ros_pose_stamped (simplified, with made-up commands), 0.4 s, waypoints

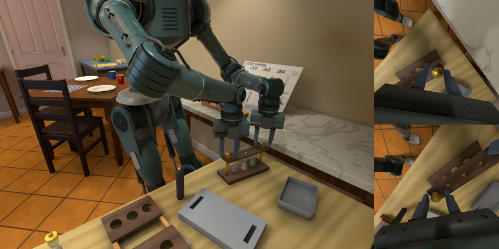R 371 -90 107, 1 0 -100, 84 54 1, 38. L 456 42 108, 0 1 -100, 98 22 0, 38. Base. Camera 550 -672 483, -46 79 -41, 86 51 -1
right_pose: {position: {x: 0.3706, y: -0.0898, z: 0.1072}, orientation: {x: 0.481, y: 0.877, z: 0.002, w: 0.006}}
right_gripper: {position: 0.0376}
left_pose: {position: {x: 0.4562, y: 0.0418, z: 0.1077}, orientation: {x: -0.626, y: -0.779, z: -0.002, w: 0.003}}
left_gripper: {position: 0.0375}
base: {forward: 0.0000, left: 0.0000, turn_left: 0.000}

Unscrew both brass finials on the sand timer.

right_pose: {position: {x: 0.3710, y: -0.0900, z: 0.1073}, orientation: {x: 0.776, y: 0.631, z: 0.000, w: 0.007}}
left_pose: {position: {x: 0.4566, y: 0.0425, z: 0.1062}, orientation: {x: -0.875, y: -0.485, z: -0.001, w: 0.005}}
